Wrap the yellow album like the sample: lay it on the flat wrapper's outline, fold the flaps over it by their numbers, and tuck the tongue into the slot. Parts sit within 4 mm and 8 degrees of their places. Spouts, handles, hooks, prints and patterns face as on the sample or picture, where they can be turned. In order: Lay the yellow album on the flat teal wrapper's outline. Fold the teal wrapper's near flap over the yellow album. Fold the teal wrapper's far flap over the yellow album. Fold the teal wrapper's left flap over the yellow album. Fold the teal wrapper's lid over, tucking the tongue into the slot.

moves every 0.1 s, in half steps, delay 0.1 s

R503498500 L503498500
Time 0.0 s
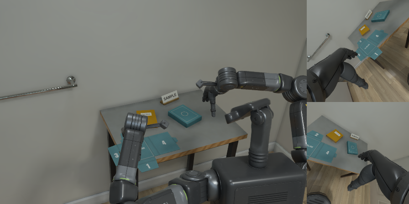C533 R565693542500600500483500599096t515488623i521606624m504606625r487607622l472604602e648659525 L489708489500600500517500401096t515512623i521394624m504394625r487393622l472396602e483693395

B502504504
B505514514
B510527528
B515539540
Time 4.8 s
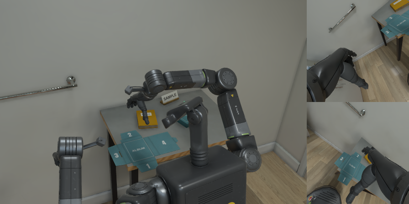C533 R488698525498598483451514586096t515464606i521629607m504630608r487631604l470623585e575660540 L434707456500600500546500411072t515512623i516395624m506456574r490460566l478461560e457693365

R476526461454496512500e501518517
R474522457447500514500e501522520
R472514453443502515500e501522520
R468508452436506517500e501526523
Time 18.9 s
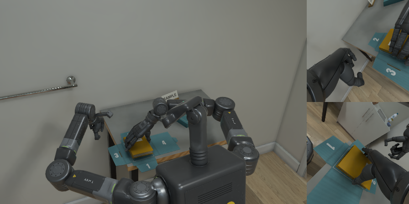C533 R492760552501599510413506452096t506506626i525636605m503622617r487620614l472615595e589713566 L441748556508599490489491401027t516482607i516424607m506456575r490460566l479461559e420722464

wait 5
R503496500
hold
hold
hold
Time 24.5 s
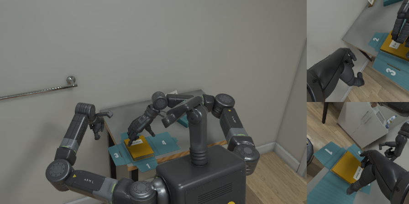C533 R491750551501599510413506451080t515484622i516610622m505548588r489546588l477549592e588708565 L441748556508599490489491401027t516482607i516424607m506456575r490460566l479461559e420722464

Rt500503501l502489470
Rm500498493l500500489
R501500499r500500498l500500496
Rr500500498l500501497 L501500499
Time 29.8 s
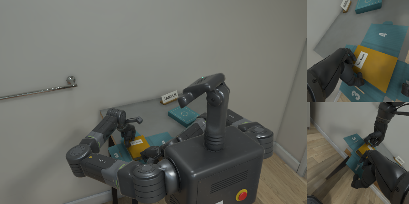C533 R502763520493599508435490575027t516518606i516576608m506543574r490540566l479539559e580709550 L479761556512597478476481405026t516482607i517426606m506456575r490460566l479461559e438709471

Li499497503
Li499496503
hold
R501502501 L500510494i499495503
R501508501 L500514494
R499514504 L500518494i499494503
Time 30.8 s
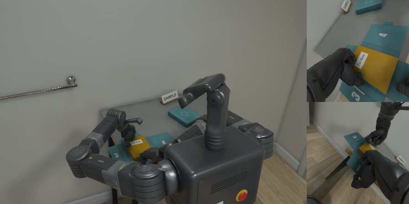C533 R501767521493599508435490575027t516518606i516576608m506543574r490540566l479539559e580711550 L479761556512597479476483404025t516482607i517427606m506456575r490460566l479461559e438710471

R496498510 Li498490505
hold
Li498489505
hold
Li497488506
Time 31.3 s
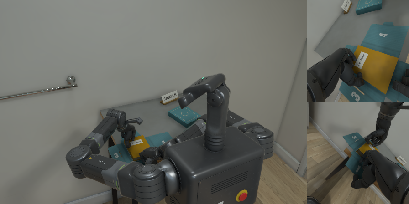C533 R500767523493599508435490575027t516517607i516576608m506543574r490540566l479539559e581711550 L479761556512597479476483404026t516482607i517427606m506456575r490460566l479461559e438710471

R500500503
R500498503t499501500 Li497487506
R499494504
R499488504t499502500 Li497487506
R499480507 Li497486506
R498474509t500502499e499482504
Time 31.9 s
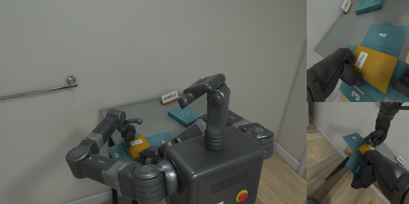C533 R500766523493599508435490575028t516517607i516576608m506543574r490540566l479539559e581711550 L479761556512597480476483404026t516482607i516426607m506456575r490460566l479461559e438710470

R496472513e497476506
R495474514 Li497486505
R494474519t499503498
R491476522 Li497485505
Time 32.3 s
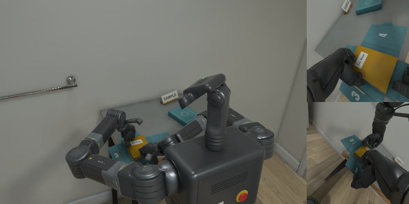C533 R500761524493599508435490575028t517517607i516576608m506543574r490540566l479539559e581707551 L479761556512597480476483404026t516482607i516425608m506456575r490460566l479461559e438710470

R492484520
R495492514
hold
R499500504 Li497484505
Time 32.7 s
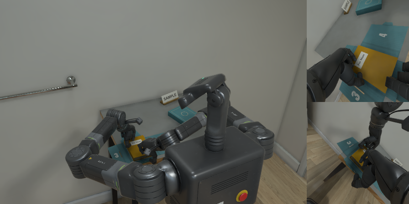C533 R498757527493599508435490575025t516520606i516576608m506543574r490540566l479539559e581705552 L479761556512597480476483404026t516482607i516425608m506456575r490460566l479461559e438710470

Rt500499500 Li497484504
Rt500499501
Li497483504
R501498501t500499501
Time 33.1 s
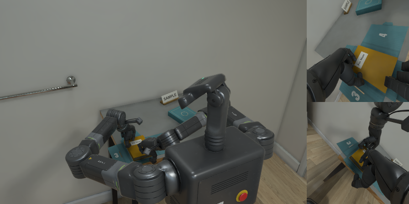C533 R498757527493599508435490575025t516519606i516576608m506543574r490540566l479539559e581705552 L479761556512597480476483404026t516482607i516425607m506456575r490460566l479461559e438710470

R504496498501502501500
R513496495500510506500t500499500
R525502490499520513500
R535510491498532520500 Li497483504
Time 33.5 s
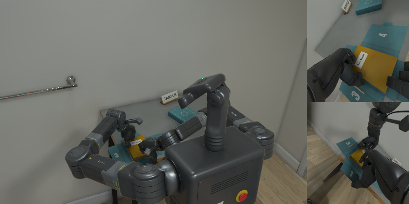C533 R500756526491599509439488578027t516518607i516576608m506543574r490540566l479539559e582706552 L479761556512597480476483404026t516482607i516425607m506456575r490460566l479461559e438710470

R542520495498544526500e514548488
R541528502498550528500e513554485
R540532507499548531500e518558481 Li497483504
R533532511500544530500e518556481
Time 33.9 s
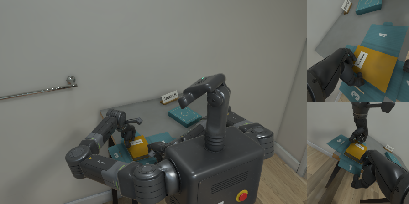C533 R507760525476596513468480592027t516518606i516576608m506543574r490540566l479539559e585717549 L479761556512597480476483404027t516482607i516425607m506456575r490460566l479461559e438710470

R522524520503542527500
R507514534505534521500
R494508546505522515500 Li497483504
R488504552503510508500
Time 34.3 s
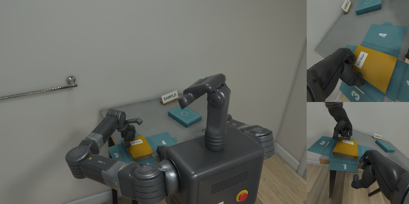C533 R510764528465591521495475597027t516518606i516576608m506543574r490540566l479539559e587724546 L479761556512597480476483404027t516482607i516425607m506456575r490460566l479461559e438710470

R485502549e510486509 Li497483504
R488494537e505482510
R490482526e500482508
R490476520497500500500e502482507
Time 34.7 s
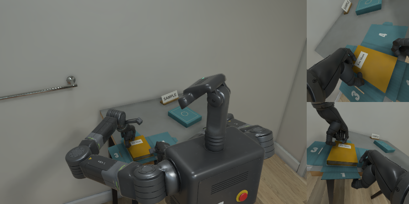C533 R508764537462589525500474596027t516517606i516576608m506543574r490540566l479539559e589722547 L479761556512597480476483404027t516482607i516425607m506456575r490460566l479461559e438710470

R488474525493500499500t501501500
R486480530487500499500
R485486535484500499500
R485494538483500501500
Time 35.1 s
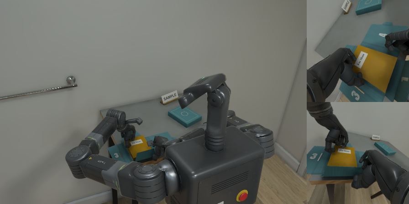C533 R505759541463590521500478598027t516518607i516576608m506543574r490540566l479539559e590719549 L479761556512597480476483404027t516482607i516424607m506456575r490460566l479461559e438710470

R485498538483500501500
R482504538486500501500
R481506539487500499500e500490506
R480506536492500500500e496490504
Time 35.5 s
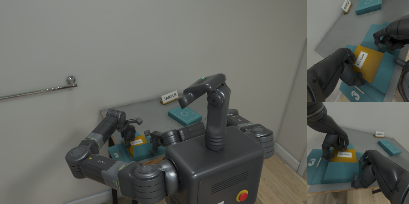C533 R501759549463592509500490599027t516518606i516576608m506543574r490540566l479539559e592716550 L479761556512597480476483404027t516482607i516424607m506456575r490460566l479461559e438710470

R483508533e494494503
R488512522 L500520497
R493520510 L500510497
R499520501 L500498500
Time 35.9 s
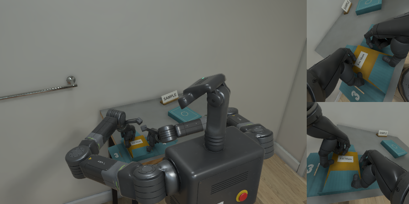C533 R498761554463592507500493600026t517518606i516576608m506543574r490540566l479539559e591716550 L479761555512597479476483404027t516482607i516424607m506456575r490460566l479461559e438710470

R503520500 L501484501
R501520501t499499501 L498480523496498510500i498490502e514474526
L497478557501494523500i499497501e534464552
L493486591503492527500i502511498
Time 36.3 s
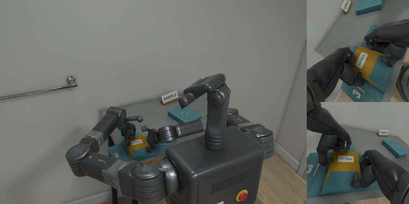C533 R498761554462592506500493600026t518519606i516576608m506543574r490540566l479539559e592716550 L479758556510597478477480405035t516482607i514409611m506456575r490460566l479461559e439708472

R501520501501502499500t498498501 L489502609502494521500i502515497
L487516607503496511500
Rt497498501 L487528591i501506498
L489530560
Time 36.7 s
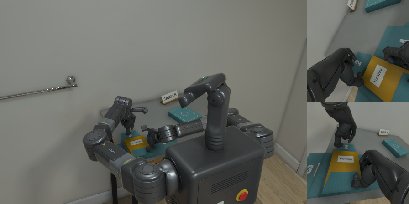C533 R498761554461592506500494600027t517518606i516576608m506543574r490540566l479539559e592716550 L476759579497598479484479403028t516482607i516423608m506456575r490460566l479461559e458703491

L493520531501500501500
Rt497499501 L495508512
L497502503
Rt496499501
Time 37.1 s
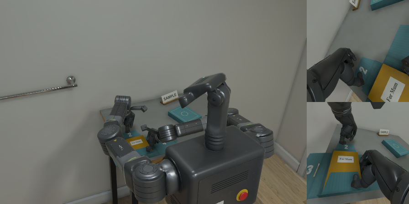C533 R498761554461592505500494600027t517518606i516576608m506543574r490540566l479539559e592716550 L475762585497598480484479403027t516482607i516424608m506456575r490460566l479461559e464704494

hold
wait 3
L497500500
L497502500
L499502501
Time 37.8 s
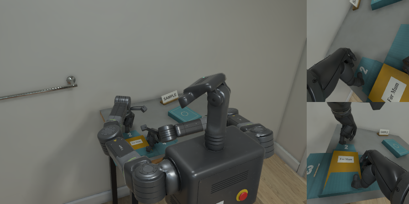C533 R498761554461592505500494600027t516518606i516576608m506543574r490540566l479539559e592716550 L474763585497598480484480403027t516482607i516424608m506456575r490460566l479461559e464704494

hold
L500498500
hold
L499500499
L501506499
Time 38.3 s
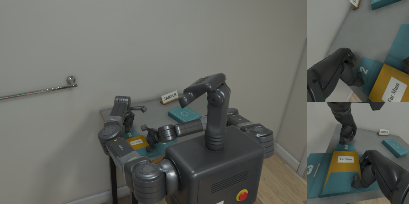C533 R498761554461592505500494600027t516518606i516576608m506543574r490540566l479539559e592716550 L474763585497598480484480403027t516482607i516424608m506456575r490460566l479461559e464704495

L501512496
L504516493
L504516490
L505510488
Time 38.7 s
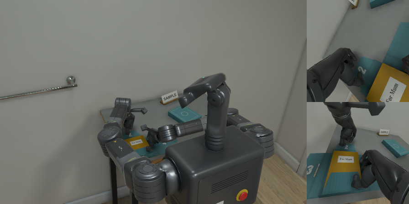C533 R498761554461592505500494600027t516518606i516576608m506543574r490540566l479539559e592716550 L475765584497598480484480403027t516482607i516424608m506456575r490460566l479461559e464705494

L504504487
Rt496500501 L502500489
L502500491
Li500503500
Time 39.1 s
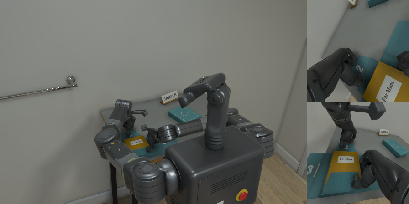C533 R498761554461592505500494600027t516518606i516576608m506543574r490540566l479539559e592716550 L476766582497598481484480403028t516482607i516421608m506456575r490460566l479461559e461707492

Li501504499
Li501505499
Li501506499
Rt497499501 Li501507499
L503498497
L503494497i501508499
L501486496i501508498
L503478494i501508498
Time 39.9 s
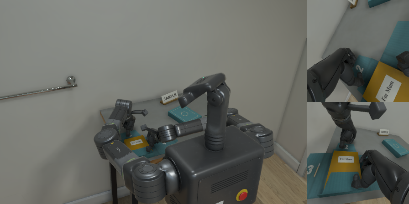C533 R498761554461592505500494600027t516518606i516576608m506543574r490540566l479539559e592716550 L476765582497598480485480403028t516482607i516421608m506456575r490460566l479461559e460706492

L502474491i501509498
L505474488i501509498e484482496
L506476484e481484494
L508478480i501508498
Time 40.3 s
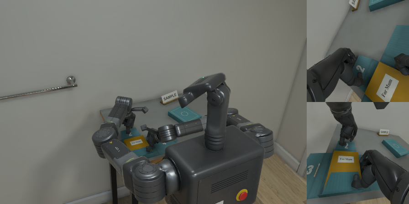C533 R498761554461592505500494600027t516518606i516576608m506543574r490540566l479539559e592716550 L476760581497598481485481403027t516482607i516424607m506456575r490460566l479461559e458703491

L506482481i501505499
L502490486i500503500
L501496490i500501500
L501498496i500499501
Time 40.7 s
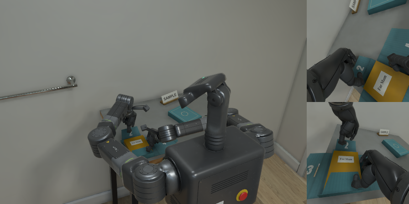C533 R498761554461592505500494600027t516518606i516576608m506543574r490540566l479539559e592716550 L477757579497598481484480403024t516482607i517429606m506456575r490460566l479461559e455702489

Li500498501
Li499497501
hold
Rt496498501 Li499498501
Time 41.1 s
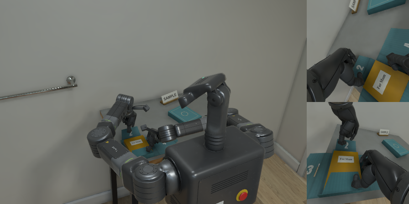C533 R498761554461592505500494600027t516518606i516576608m506543574r490540566l479539559e592716550 L477757578497598480484480403025t516482607i517427607m506456575r490460566l479461559e455702489

Li500498501
hold
Rt497499501
hold
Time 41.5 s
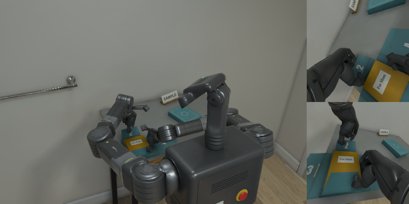C533 R498761554461592505500494600027t516518607i516576608m506543574r490540566l479539559e592716550 L477757578497598480484480403027t516482607i516424608m506456575r490460566l479461559e455702489

L500498500
L497494503
L489494506499500499500
L468504509497498492500
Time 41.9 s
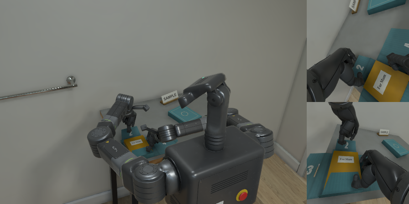C533 R498761554461592505500494600027t516518606i516576608m506543574r490540566l479539559e592716550 L477756579497598480484480403027t516482607i516424608m506456575r490460566l479461559e455702489

L449518508498496485500
L438534500498496482500
L440538491496496480500
L460532482496496478500
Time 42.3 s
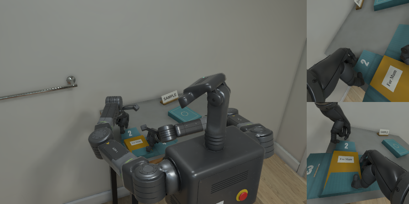C533 R498761554461592505500494600027t516518606i516576608m506543574r490540566l479539559e592716550 L468761579507597478484479403027t516482607i516424608m506456575r490460566l479461559e456704490

L482524473496496472500
L498514460496496469500
L505508453494498468500
L512502451495498473500
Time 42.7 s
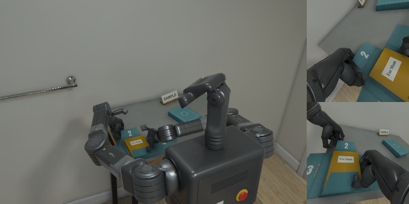C533 R498761554461592505500494600027t516518606i516576608m506543574r490540566l479539559e592716550 L465765573527593476483480404027t516482607i516424608m506456575r490460566l479461559e453709486

L514498458496500480500
L513486471498500490500
L513478480
L513474480e475490480
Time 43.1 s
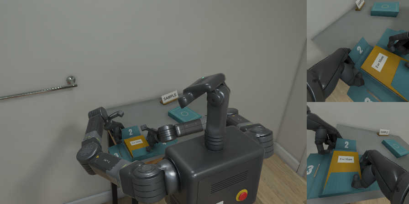C533 R498761554461592505500494600027t516518606i516576608m506543574r490540566l479539559e592716550 L468764566538589474481480404027t516482607i516423608m506456575r490460566l479461559e447714478

L514478475
L516482471
L517488467i500502499
L517494467
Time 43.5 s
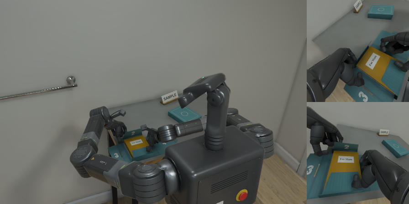C533 R498761554461592505500494600027t516518606i516576608m506543574r490540566l479539559e592716550 L471760560538589474481480404027t516482607i516423608m506456575r490460566l479461559e442712474

R503518497 L517498467
R503510497 L516502471i500502500
R503500497 L513506477
R503492497 L508506488
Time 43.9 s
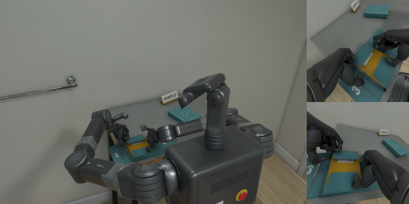C533 R498761554462592505500494600027t516518607i516576608m506543574r490540566l479539559e592716550 L474759554538589474481480404026t516482607i516425607m506456575r490460566l479461559e438714468

R503486497 L503506494
Rt499500500 L503504497
Rt501500500
R503498500 Li499499501
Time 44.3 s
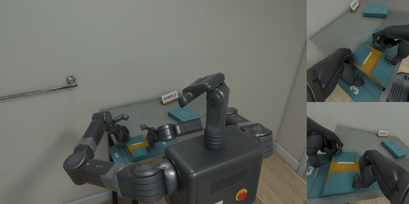C533 R498759554462592507500493600027t514517607i516576608m506543574r490540566l479539559e591716550 L474760554538589474481480404026t516482607i516425607m506456575r490460566l479461559e437714466

Rt502501500
Rt501500500i500501500 Li499499502
R501494501500496500500t500493505i499506506
R502490507500490500500t500491506 Li499498502
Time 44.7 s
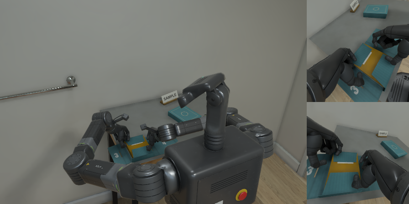C533 R498759554462592506499493600029t515516608i516578609m506543574r490540566l479539559e592715551 L474760554538589474481480404026t516482607i516425607m506456575r490460566l479461559e437714466

R499490510500480500500t499491505 L501504499
R495496509499470499500t500494502e527480509
R492498503497464500500e529480510 Li499497501
R489500501497462500500t499499501e527482509
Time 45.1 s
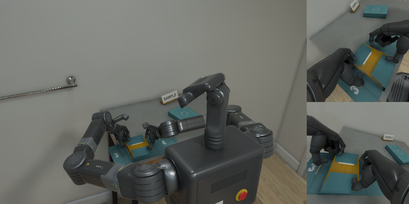C533 R497758556463593500484493599040t515508613i515582613m506543574r490540566l479539559e595713552 L474760554538589474481481404026t516482607i516425608m506456575r490460566l479461559e437714466

R490504499493466499500t499501501
R491508498491470498500t498502500
R496512496493478499500t499503500 L501504499i499496502
R500516497496488499500t499502499
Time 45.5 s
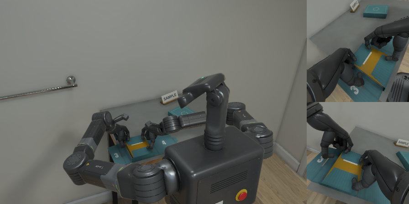C533 R495759555465593486461499592039t514509613i515582613m506543574r490540566l479539559e600710553 L474760554538589474481480404026t516482607i516425607m506456575r490460566l479461559e437715466

R501520499t499502500 L500498497
R501522501t499502500 L496492496
L487484494
R501520501 L480478490
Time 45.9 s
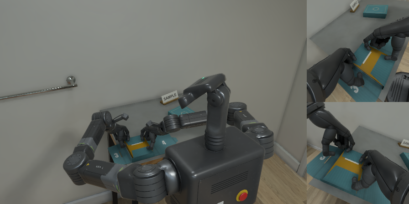C533 R495760554465592484458500591037t516510612i515582613m506543574r490540566l479539559e600710553 L474759553538589474481480404028t516482607i516422609m506456575r490460566l479461559e437714466

L471478482500486503500i500502499
L466486472499470507500e467482453
Rt497502501 L466492463498450514500
L467494459498434517500i500501499
